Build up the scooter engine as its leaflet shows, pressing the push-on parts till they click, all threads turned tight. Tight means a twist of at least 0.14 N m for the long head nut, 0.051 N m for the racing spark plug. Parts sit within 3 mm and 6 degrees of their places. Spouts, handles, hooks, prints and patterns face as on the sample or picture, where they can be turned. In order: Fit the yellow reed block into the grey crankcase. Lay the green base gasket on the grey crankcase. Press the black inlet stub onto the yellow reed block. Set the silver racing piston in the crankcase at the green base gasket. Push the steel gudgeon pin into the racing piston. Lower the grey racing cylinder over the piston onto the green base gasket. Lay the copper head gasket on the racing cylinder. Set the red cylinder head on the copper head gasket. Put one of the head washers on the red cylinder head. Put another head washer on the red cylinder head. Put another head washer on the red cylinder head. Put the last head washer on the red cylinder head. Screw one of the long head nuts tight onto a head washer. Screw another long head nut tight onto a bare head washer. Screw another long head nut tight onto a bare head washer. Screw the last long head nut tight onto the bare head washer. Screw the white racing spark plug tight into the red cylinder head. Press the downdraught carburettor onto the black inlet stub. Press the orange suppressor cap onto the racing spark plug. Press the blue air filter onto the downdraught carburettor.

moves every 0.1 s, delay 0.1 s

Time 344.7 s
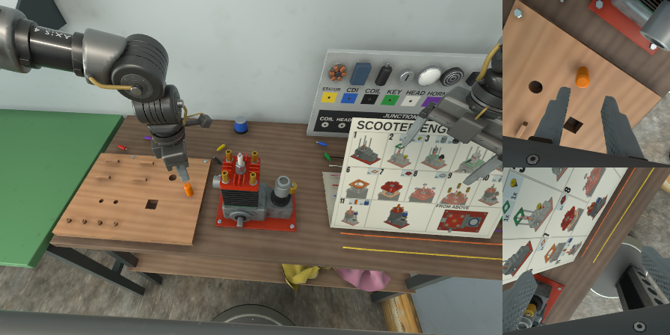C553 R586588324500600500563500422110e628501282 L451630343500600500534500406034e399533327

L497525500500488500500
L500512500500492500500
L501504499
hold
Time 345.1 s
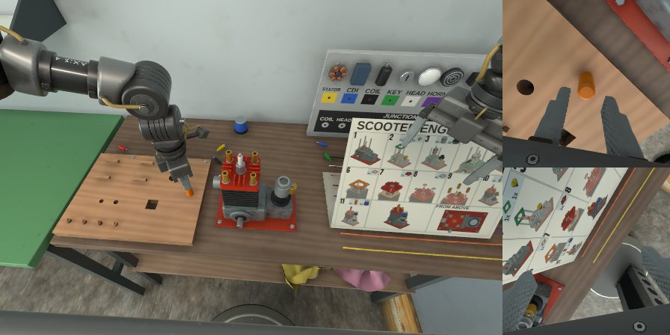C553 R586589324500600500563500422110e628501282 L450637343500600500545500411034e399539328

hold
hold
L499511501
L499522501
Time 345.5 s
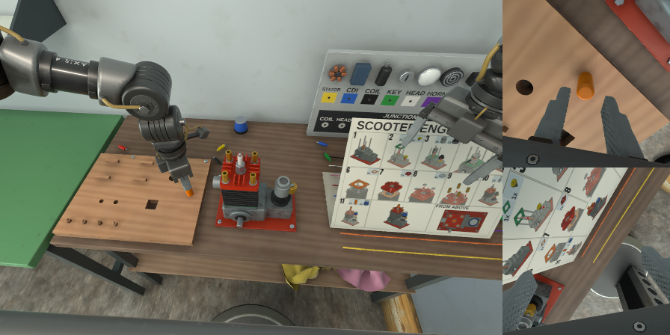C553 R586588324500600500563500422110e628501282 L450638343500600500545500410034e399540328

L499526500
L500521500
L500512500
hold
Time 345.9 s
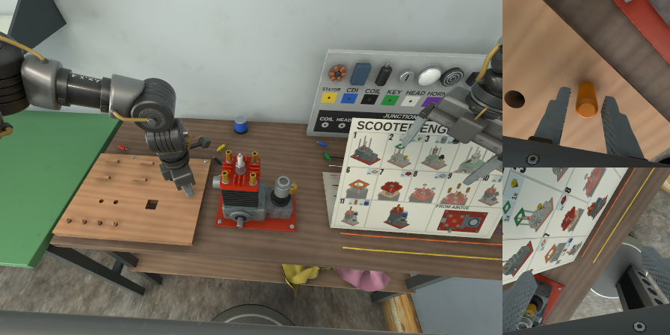C553 R586589324500600500563500422110e628501282 L450647343500600500544500410034e400546329

hold
L500500499500500500475
L500500500
hold
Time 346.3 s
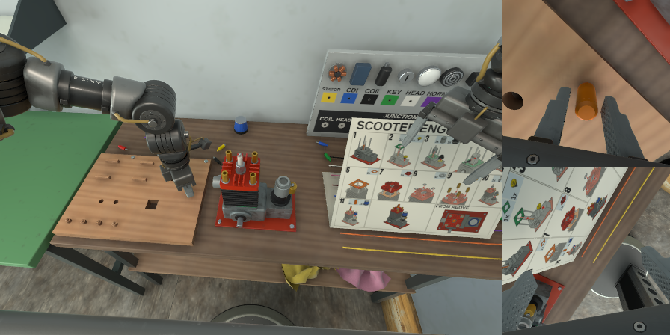C553 R586588324500600500563500422110e628501282 L450647343500600500545500410020e400546329

hold
hold
hold
L501488499
L503476499
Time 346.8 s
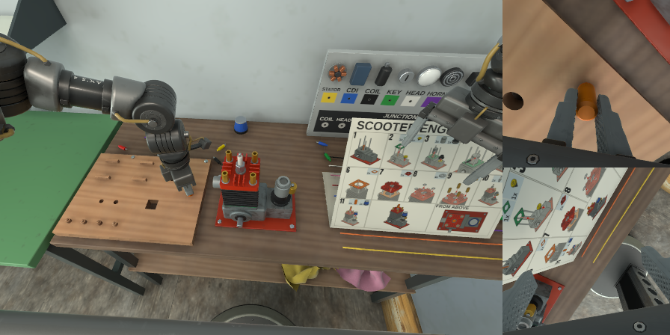C553 R586589324500600500563500422110e628501282 L450646343500600500544500410020e400545329

L509462498
L516454497
L522450496
L525450495e518462498
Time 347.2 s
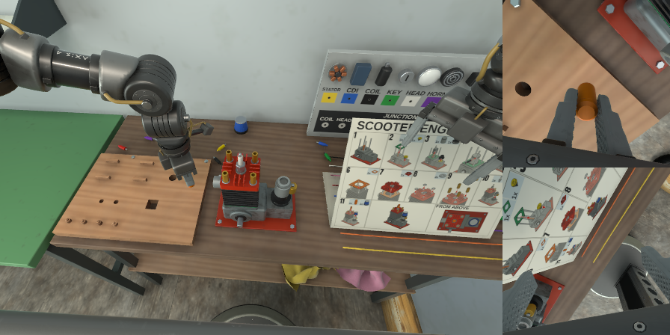C553 R586588324500600500563500422110e628501282 L456628342500600500545500410020e402534328

L528453494
L529453494e525459495
L530453493e527457492
L530453494e526460490
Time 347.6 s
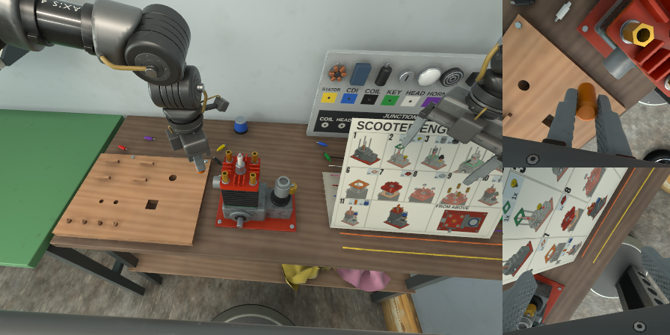C553 R586589324500600500563500422110e628501282 L468609340500600500545500410020e412517326

L530454494e524466489
L531454494e525468488
L530457494e528464484
L531461494e529466483
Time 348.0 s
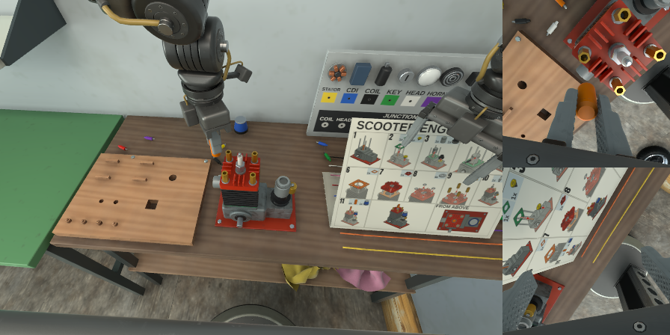C553 R586589324500600500563500422110e628501282 L480590337500600500545500410020e423503321

L529476494
L525492494
L515507497
L506515500
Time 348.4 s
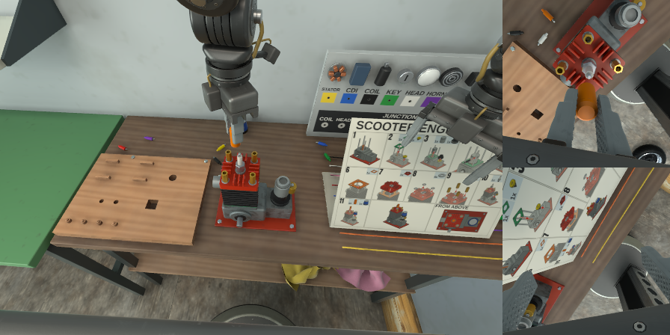C553 R586589324500600500563500422110e628501282 L490585335500600500545500410020e431498319

L501513500
hold
hold
hold
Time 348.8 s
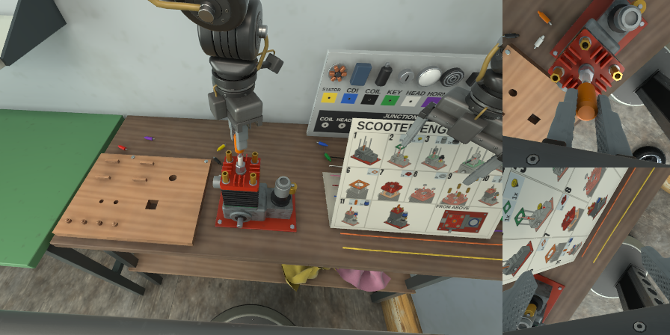C553 R586589324500600500563500422110e628501282 L490588335500600500545500410020e432500320

hold
L500502501
L500504501
L500505500
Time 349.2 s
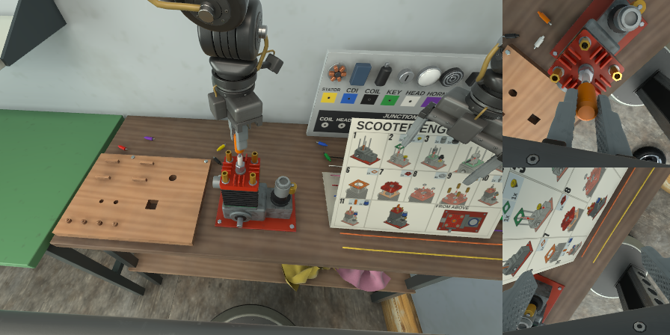C553 R586589324500600500563500422110e628501282 L490589335500600500545500410020e432501320

L500506500
L500508500
L499509500
L499511500
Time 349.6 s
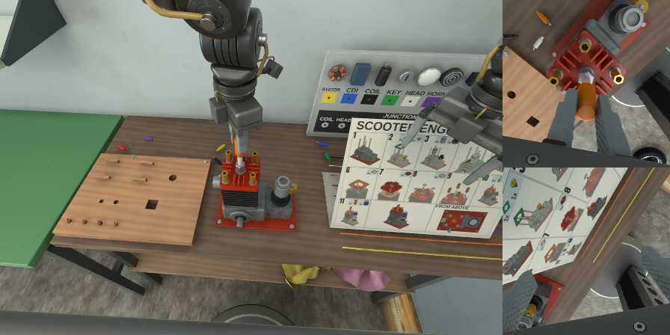C553 R586589324500600500563500422110e628501282 L490592335500600500545500410020e432503322

L500512500
L500509499
hold
hold
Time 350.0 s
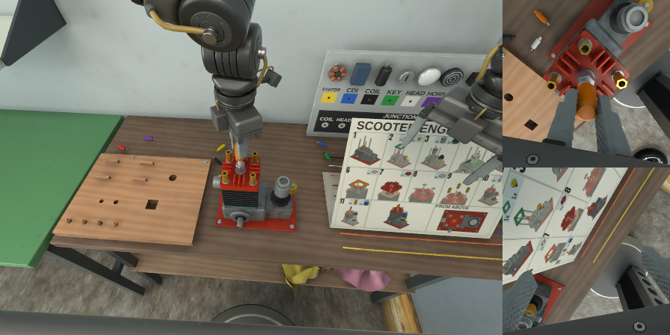C553 R586589324500600500563500422110e628501282 L490595335500600500545500410020e433505323

L500499500
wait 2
L500506500
L500513500
L500515500
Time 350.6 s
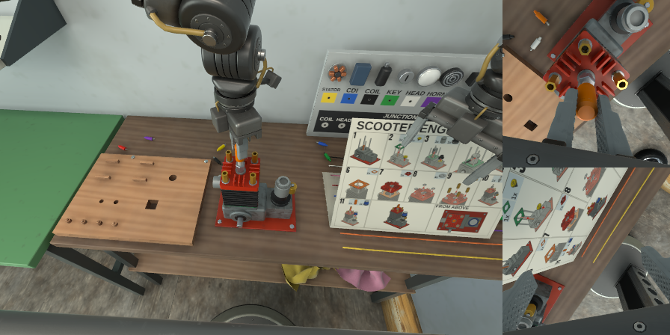C553 R586589324500600500563500422110e628501282 L490598335500600500545500410020e433507324

L500513500
L500511500
L500512500
L500516500
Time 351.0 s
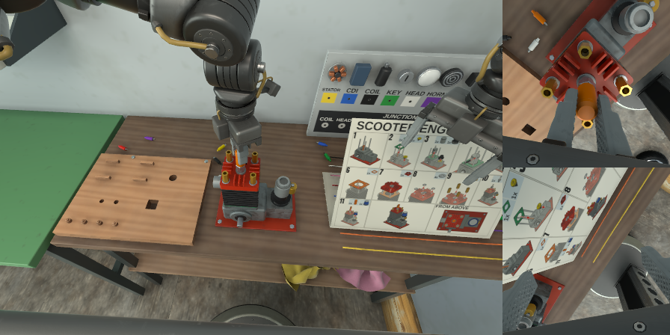C553 R586589324500600500563500422110e629501283 L491601336500600501545500411020e434509326

L500519500
L500520500
hold
hold
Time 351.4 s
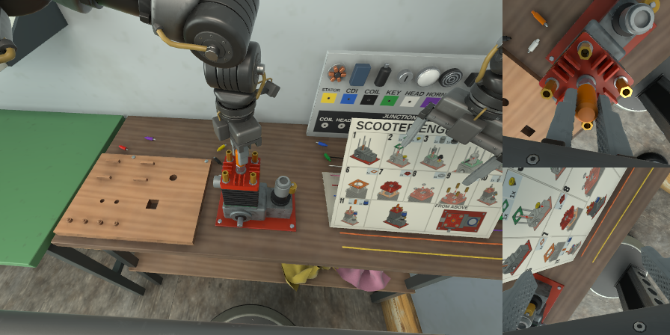C553 R586589324500600500563500422110e629501283 L491601336501600501545500411020e433509326

hold
L500512500
L500508500
L500504500
L500502500499500501511
